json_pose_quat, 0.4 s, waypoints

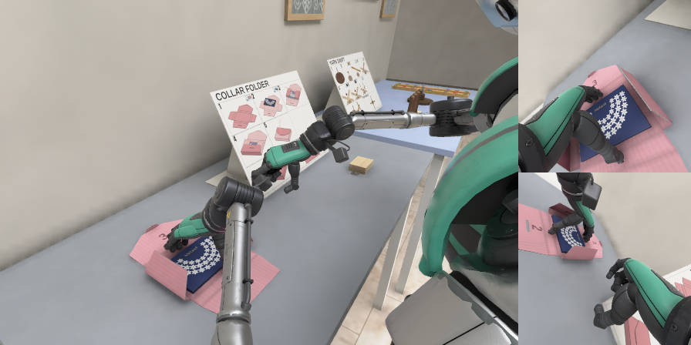R 491 -105 901, 24 4 -97, 71 68 20, 37, tips 15 11 113, 15 83 114, 6 44 74, -10 41 66, -22 39 60. L 522 106 831, 3 0 -100, -100 -1 -3, 96, tips 15 19 120, 21 -111 121, 4 -112 122, -13 -113 118, -28 -110 99. Base. Camera 134 456 1289, 51 -73 -46, -81 -58 1
{"right": {"position": [0.491, -0.105, 0.901], "rotation": [0.105, 0.395, 0.910, 0.067], "gripper": 0.037, "thumb": [0.015, 0.011, 0.113], "index": [0.015, 0.083, 0.114], "middle": [0.006, 0.044, 0.074], "ring": [-0.010, 0.041, 0.066], "little": [-0.022, 0.039, 0.060]}, "left": {"position": [0.522, 0.106, 0.831], "rotation": [0.010, -0.711, 0.703, -0.011], "gripper": 0.096, "thumb": [0.015, 0.019, 0.120], "index": [0.021, -0.111, 0.121], "middle": [0.004, -0.112, 0.122], "ring": [-0.013, -0.113, 0.118], "little": [-0.028, -0.110, 0.099]}, "base": [0.000, 0.000, 0.000]}

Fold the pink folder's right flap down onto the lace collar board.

{"right": {"position": [0.492, -0.105, 0.901], "rotation": [0.106, 0.393, 0.911, 0.068], "thumb": [0.016, 0.011, 0.113], "index": [0.015, 0.083, 0.115], "middle": [0.006, 0.044, 0.075], "ring": [-0.010, 0.040, 0.066], "little": [-0.021, 0.039, 0.060]}, "left": {"position": [0.516, 0.089, 0.831], "rotation": [0.008, -0.749, 0.663, -0.011], "thumb": [0.017, 0.018, 0.120], "middle": [0.003, -0.111, 0.123], "ring": [-0.013, -0.112, 0.118]}}
